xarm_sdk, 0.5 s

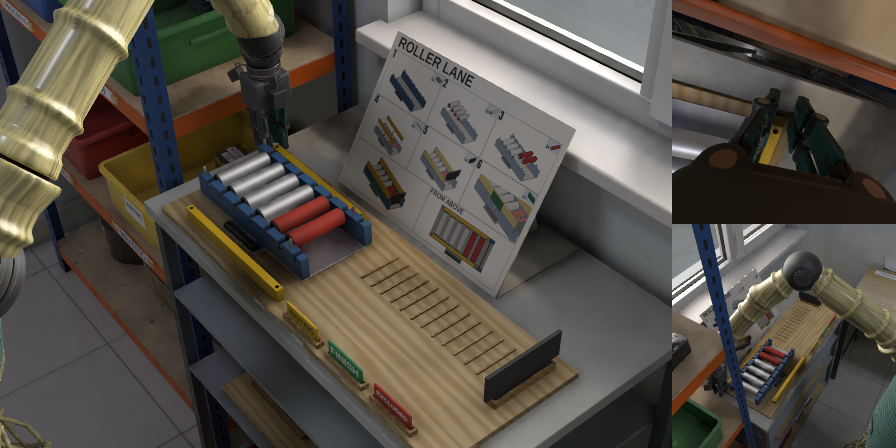R 812 -90 41, 0 0 -100, 96 -28 0, 22. Camera -384 -1183 1128, 61 48 -63, 59 -81 -5
arm.set_servo_cartesian([811.7, -90.0, 40.7, -179.8, 0.0, 73.7])
arm.set_gripper_position(164)

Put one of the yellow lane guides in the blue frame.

arm.set_servo_cartesian([808.0, -109.8, 40.1, -179.8, 0.0, 73.7])
arm.set_gripper_position(163)
